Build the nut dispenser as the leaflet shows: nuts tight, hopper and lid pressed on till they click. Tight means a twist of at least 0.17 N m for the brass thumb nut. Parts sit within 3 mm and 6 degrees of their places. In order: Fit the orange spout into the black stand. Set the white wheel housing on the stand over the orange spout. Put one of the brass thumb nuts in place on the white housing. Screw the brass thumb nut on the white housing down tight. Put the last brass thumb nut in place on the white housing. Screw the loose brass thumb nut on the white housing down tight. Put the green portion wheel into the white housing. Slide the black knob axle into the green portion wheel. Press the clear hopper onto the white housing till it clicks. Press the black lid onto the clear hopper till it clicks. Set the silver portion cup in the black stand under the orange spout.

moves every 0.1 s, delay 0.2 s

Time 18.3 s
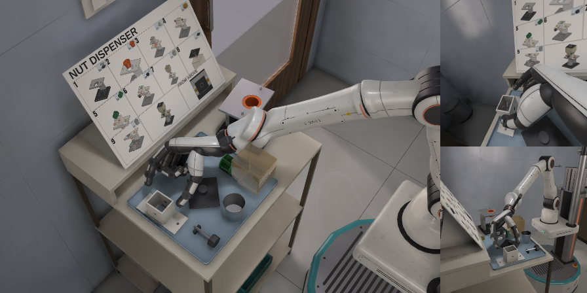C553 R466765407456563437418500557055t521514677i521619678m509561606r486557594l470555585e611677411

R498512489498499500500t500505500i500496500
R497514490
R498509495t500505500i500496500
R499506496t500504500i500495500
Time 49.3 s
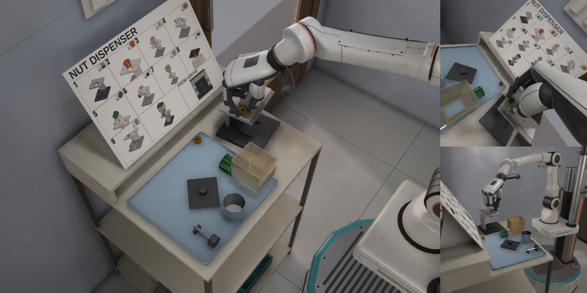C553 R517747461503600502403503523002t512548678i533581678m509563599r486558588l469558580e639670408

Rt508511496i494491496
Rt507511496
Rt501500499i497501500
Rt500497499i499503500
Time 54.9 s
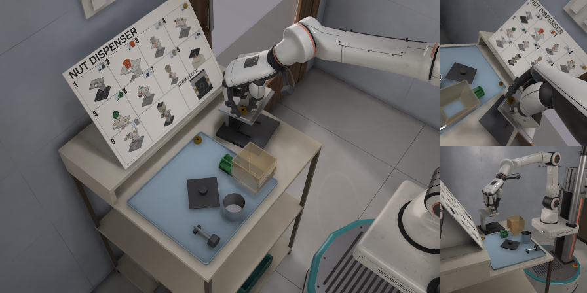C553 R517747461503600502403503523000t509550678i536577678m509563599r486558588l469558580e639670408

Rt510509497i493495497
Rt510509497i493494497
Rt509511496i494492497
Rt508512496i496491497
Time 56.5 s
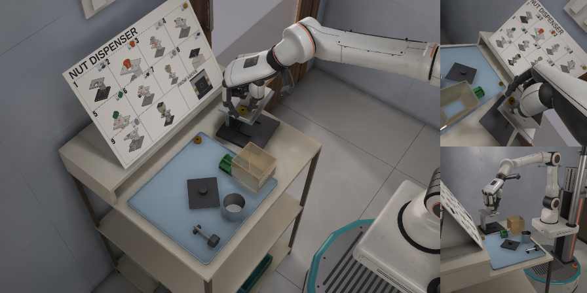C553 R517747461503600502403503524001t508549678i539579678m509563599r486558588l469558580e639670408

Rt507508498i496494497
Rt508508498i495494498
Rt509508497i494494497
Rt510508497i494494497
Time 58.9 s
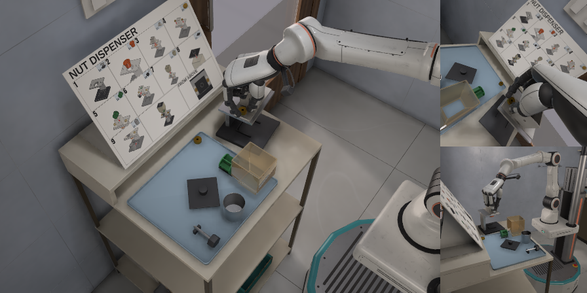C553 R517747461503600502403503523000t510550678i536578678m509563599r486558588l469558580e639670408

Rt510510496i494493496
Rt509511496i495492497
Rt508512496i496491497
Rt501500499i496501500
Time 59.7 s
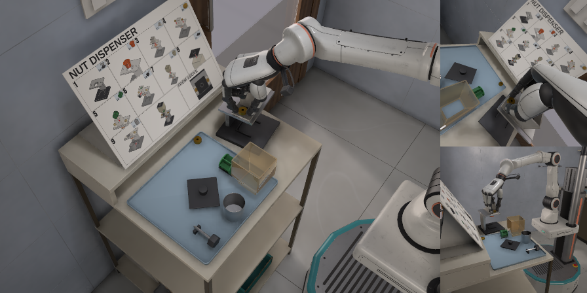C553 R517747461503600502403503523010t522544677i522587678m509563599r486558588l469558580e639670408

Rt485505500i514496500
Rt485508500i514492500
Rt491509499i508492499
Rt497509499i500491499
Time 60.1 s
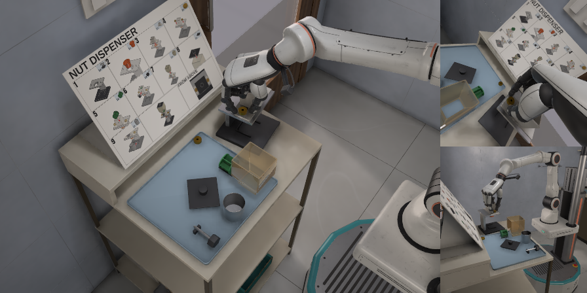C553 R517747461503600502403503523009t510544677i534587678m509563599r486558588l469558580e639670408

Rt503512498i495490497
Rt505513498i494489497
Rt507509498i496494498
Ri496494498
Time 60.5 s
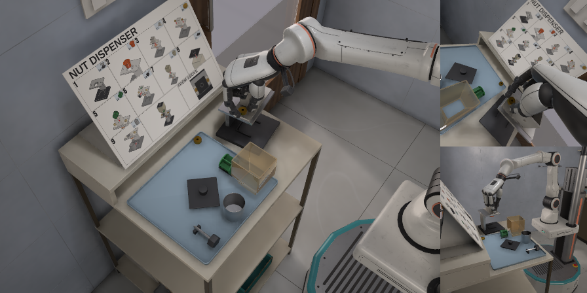C553 R517747461503600502403503524000t508550678i537578678m509563599r486558588l469558580e639670408

Rt508508498i495495498
Rt509508497i494495497
Rt511509497i494494497
Rt511509497i494493497
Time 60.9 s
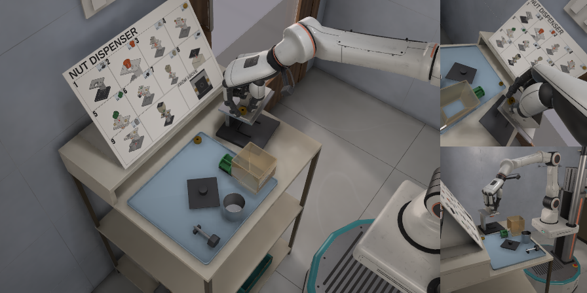C553 R517747461503600502403503523002t510549677i534580678m509563599r486558588l469558580e639670408

Rt510510497i494492497
Rt508511496i495490496
Rt506512496
Rt499498499i498501499
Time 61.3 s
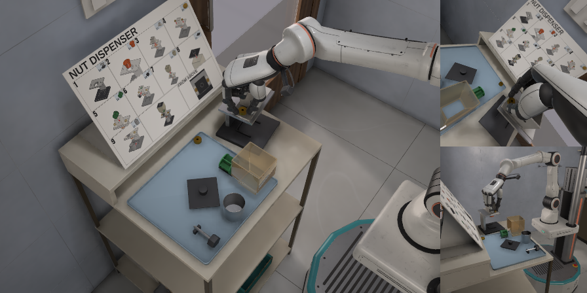C553 R517747461503600502403503523007t521546677i525585679m509563599r486558588l469558580e639670408

Rt497495500i499504500
Rt496495500i501504500
Rt492498500i506502500
Rt487503500i512498500
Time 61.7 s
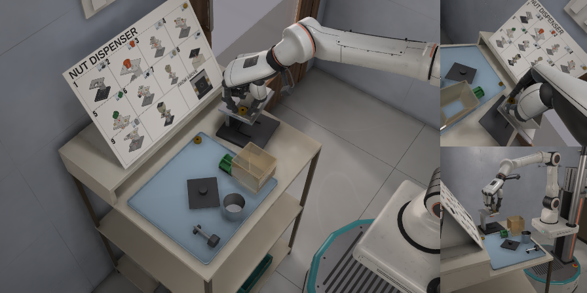C553 R517747461503600502403503523010t523544677i522587678m509563599r486558588l469558580e639670408

Rt484507500i514493500
Rt489509500i511492500
Rt495509499i504492499
Rt501510499i497490498
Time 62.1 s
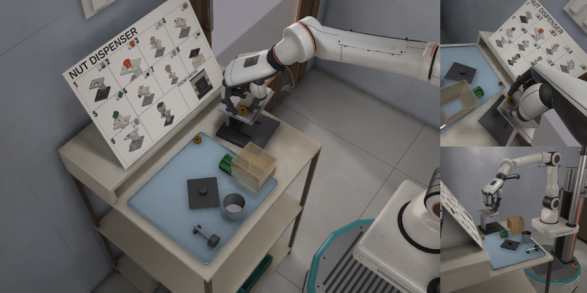C553 R517747461503600502403503523007t509546677i537585678m509563599r486558588l469558580e639670408

Rt505512498i494489497
Rt507509498i495493498
hold
Rt508508498i496495498
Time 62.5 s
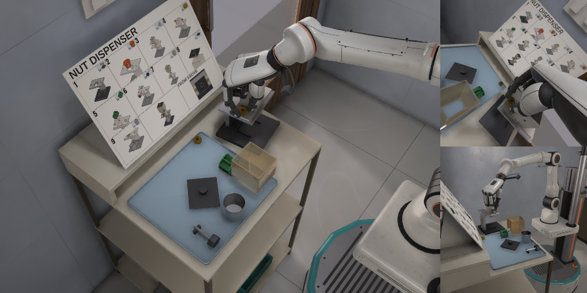C553 R517747461503600502403503523000t508551678i537577678m509563599r486558588l469558580e639670408

Rt508508498i495495497
Rt510508497i494495497
Rt510509497i493494497
Rt510510497i493493497
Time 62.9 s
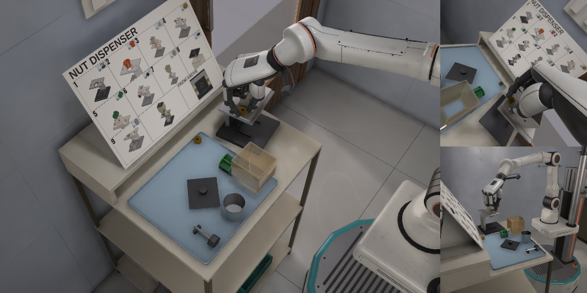C553 R517747461503600502403503523001t511549677i534580678m509563599r486558588l469558580e639670408

Rt508511497i494492497
Rt507512496
Rt501500499i497501500
Rt499496499i499504500
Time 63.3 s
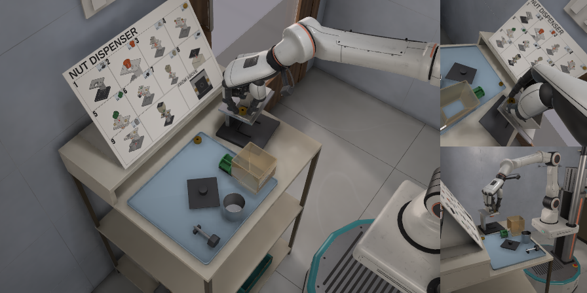C553 R517747461503600502403503523007t520546678i525585678m509563599r486558588l469558580e639670408

Rt498495499i500505499
Rt495497500i504503500
Rt489501500i509500500
Rt485506500i514495500
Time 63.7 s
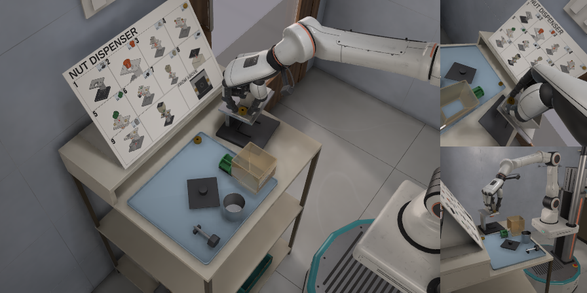C553 R517747461503600502403503523013t521542676i523589678m509563599r486558588l469558580e639670408

Rt485509500i513492500
Rt492509500i507491500
Rt498510499i499491499
Rt504512498i495489497
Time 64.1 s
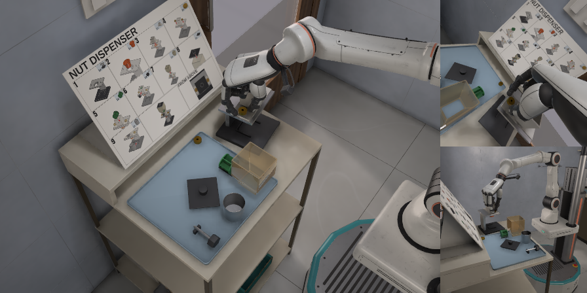C553 R517747461503600502403503523006t509546677i537585678m509563599r486558588l469558580e639670408

Rt506513497i494490497
Rt507509498i496494498
Rt508508498i496494498
Rt508508498i495495497
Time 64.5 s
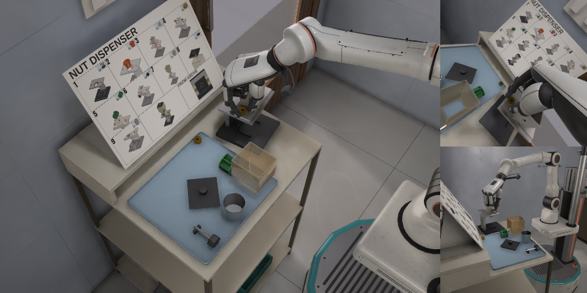C553 R517747461503600502403503523000t508550678i536578678m509563599r486558588l469558580e639670408

Rt509508497i494495497
Rt510509497i493494497
Rt511509497i494493497
Rt510510497i495491497
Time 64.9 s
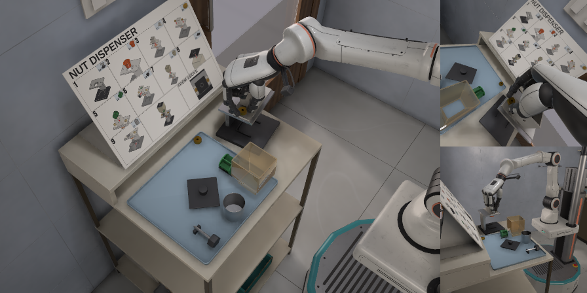C553 R517747461503600502403503523004t513548677i531582678m509563599r486558588l469558580e639670408

Rt508511496i496490496
hold
Rt499498499i498502499
Rt498495500i499505500
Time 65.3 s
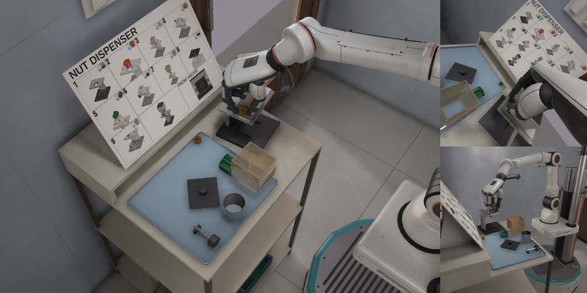C553 R517747461503600502403503523007t523546677i524585678m509563599r486558588l469558580e639670408

Rt496495500i501504500
Rt491498500i507501500
Rt486504500i513497500
Rt484508500i514493500
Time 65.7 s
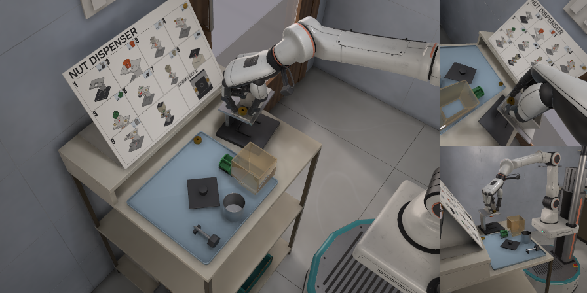C553 R517747461503600502403503523014t520542677i523589678m509563599r486558588l469558580e639670408

Rt489509500i509492500
Rt496509499i502491499
Rt502511498i496490498
Rt505512498i494489497
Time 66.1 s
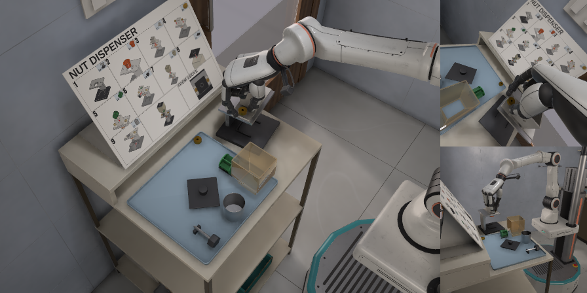C553 R517747461503600502403503523003t507549678i539582678m509563599r486558588l469558580e639670408

Rt507509499i496494498
Rt507508499
Rt507508498i496495498
Rt508508497
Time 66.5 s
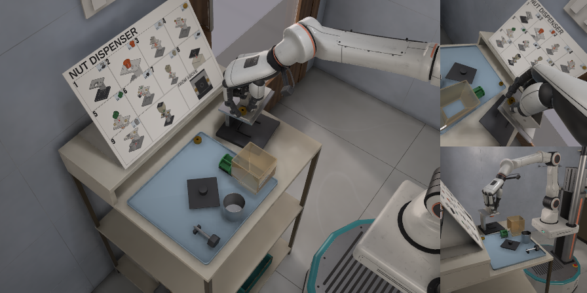C553 R517747461503600502403503523000t509550678i536578678m509563599r486558588l469558580e639670408

Rt509508497i495494497
Rt509509497i495494497
Rt508509497i494493497
Rt507510497i495493497
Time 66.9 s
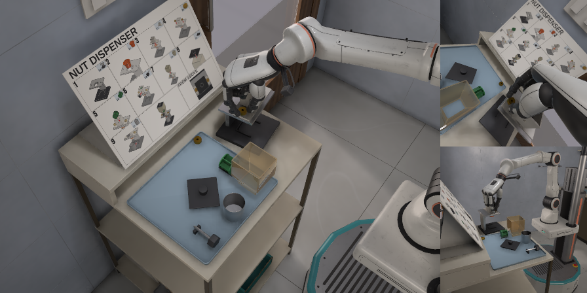C553 R517747461503600502403503523003t513548677i532581678m509563599r486558588l469558580e639670408

Rt506511497
Rt499500499i499502499
Rt497497499i500504500
Rt496497499i501505500
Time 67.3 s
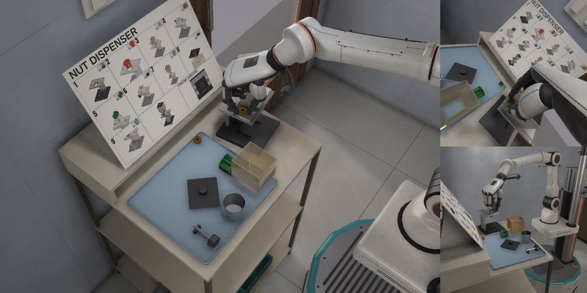C553 R517747461503600502403503523007t519546677i527584678m509563599r486558588l469558580e639670408

Rt495499500i504502500
Rt491502500i508498500
Rt489506500i510494500
Rt490507500i509493500
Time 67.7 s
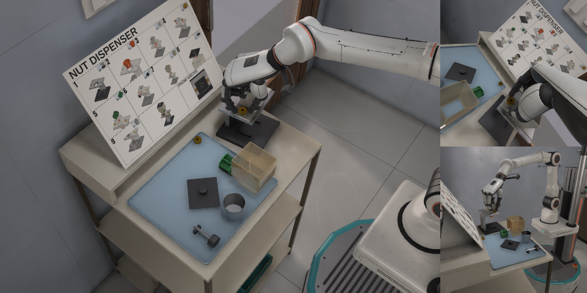C553 R517747461503600502403503523012t513543677i530589678m509563599r486558588l469558580e639670408

Rt494508499i503493499
Rt500509498i497491498
Rt505512498i494489497
Rt507509499i495493498
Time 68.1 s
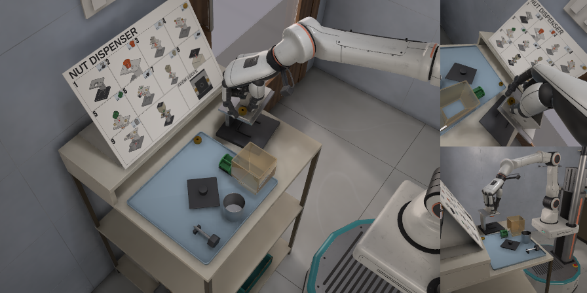C553 R517747461503600502403503524002t507549678i540581678m509563599r486558588l469558580e639670408

hold
hold
Rt506509498
hold
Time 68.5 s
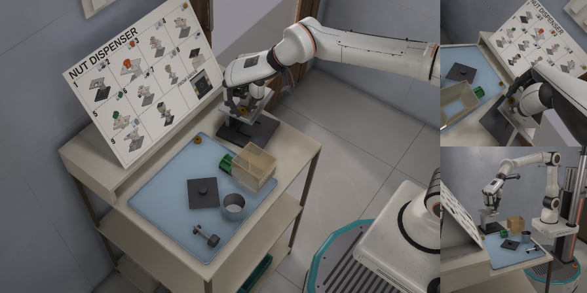C553 R517747461503600502403503523000t509550678i535578678m509563599r486558588l469558580e639670408

Rt506509498i497494498
hold
Rt506509498
hold
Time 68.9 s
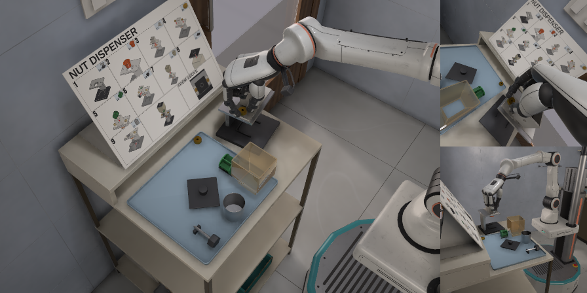C553 R517747461503600502403503523000t510549678i535579678m509563599r486558588l469558580e639670408

Rt504511497i498492497
Rt500507498i499496498
Rt496501499i502502500
Rt494499499i503505500
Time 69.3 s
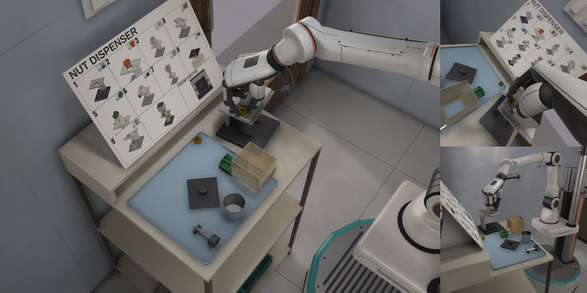C553 R517747461503600502403503523001t510549677i534579678m509563599r486558588l469558580e639670408

Rt498497499i501506500
Rt504495499i495507500
Rt509494499i489506500
Rt511495500i487504500
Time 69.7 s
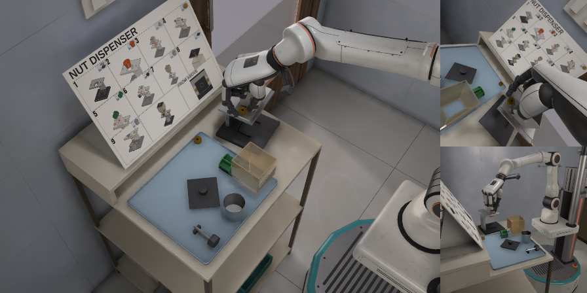C553 R517747461503600502403503523007t510546676i535586678m509563599r486558588l469558580e639670408

Rt499501500i501500500
Rt502500500i497501500m500499504r500500503l500499502
Rt504500500i496501500m500499506
Ri494502500m500499505r500500503l500500502
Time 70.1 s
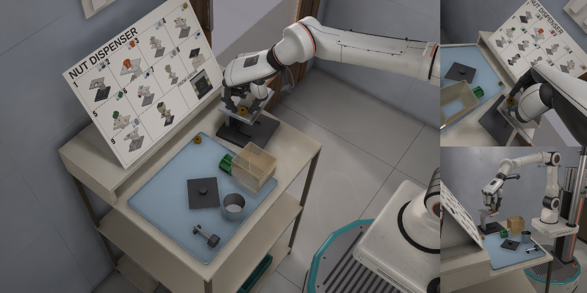C553 R517747461503600502403503523012t516543676i528589678m509563599r486558589l469558580e639670408

Rr500500503l500500502
R501500500
Rr500499502l501499501
Rl501499501
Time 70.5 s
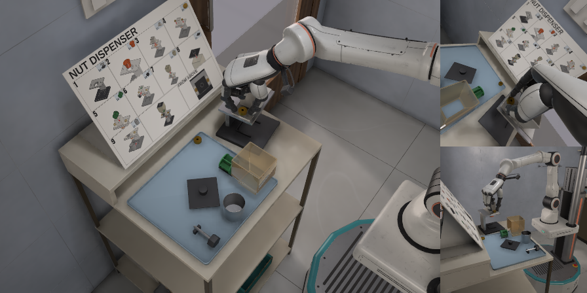C553 R517747461503600502403503523013t521542676i522591678m509562605r486558593l469557583e639670408

hold
Rl501499501
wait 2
Rt500503500i500497500
Rt500504500i500496500
Ri500495500
Rt500498500i500495500
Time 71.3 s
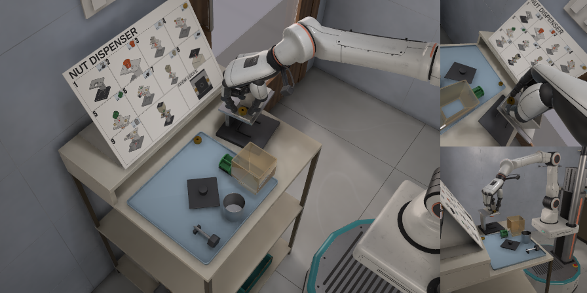C553 R517747461503600502403503523011t522544676i522590678m509562605r486557594l470556584e639670408

Rt500501500i500498500r500500499
Rt500505499i500496498m500500499r500500498l500500499
Rt501509498i501492497m500499495r500500496l500500496
Rr500500496l501500496
Ri501492498m500500495r500500496l501501496
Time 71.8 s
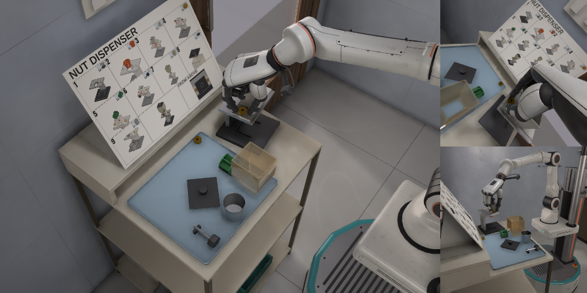C553 R517747461503600502403503523008t521545676i522587678m509562605r486557593l470556584e639670408

Rt500508498m500500495r500500496l501501496
Rr500500496
Ri501491498m500500496r500501496l500501497
Rt501509498m500500496r500501496l500501497
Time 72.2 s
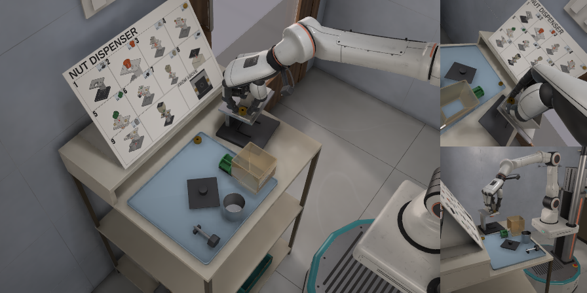C553 R517747461503600502403503523007t521545676i522586678m509562598r486557588l470557578e639670408

Rm500500496r500501496l500501497
Rm500500496r499501496l500501497
Rm500501496r499501497
hold
